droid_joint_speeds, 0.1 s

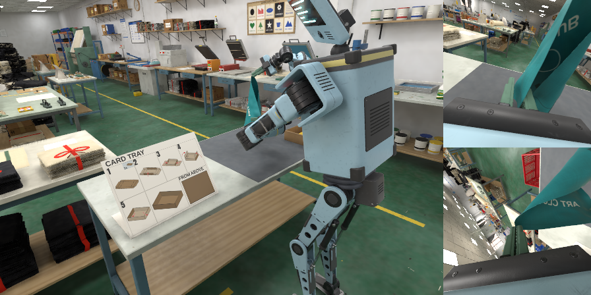R joints 83 33 -49 105 -128 71 136, 590 -103 1238, 74 44 -51, -57 0 -82, 1. L joints 60 7 -83 99 -28 -92 84, 515 -23 1001, 97 8 -21, 8 -100 0, 13. Torso joints 506. Base. Camera -525 1073 1474, 71 -58 -40, -64 -76 -5

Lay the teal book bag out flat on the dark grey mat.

[0.00, 0.00, 0.00, 0.00, 0.00, 0.00, 0.00, 1.00, 0.02, 0.01, -0.09, 0.13, 0.01, -0.15, 0.03, 0.88, 0.000, 0.000, 0.000, 0.00]
